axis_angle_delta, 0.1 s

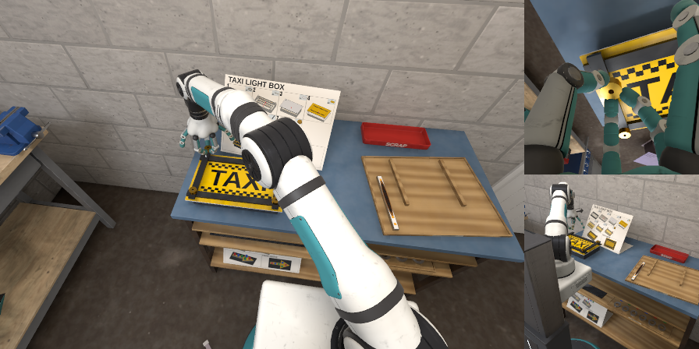R 605 476 128, 0 0 -100, -95 -33 0, 20, tips 0 -18 146, 89 -29 145, 10 15 146, -11 15 146, -89 -29 145. Base. Head 8 53. Camera 16 200 796, 59 8 -80, 14 -99 0

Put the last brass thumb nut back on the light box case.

position: 0.2 1.7 -0.1; rotation: -0.01 0.01 1.00 7.8; gripper: 0.5; thumb: 0.0 1.3 -0.8; index: 0.0 0.0 0.0; middle: -0.6 -0.9 -0.6; ring: 0.7 -1.2 -0.7; little: 0.0 0.0 0.0
base: 0.0 0.0 0.0
head: -0.1 0.0
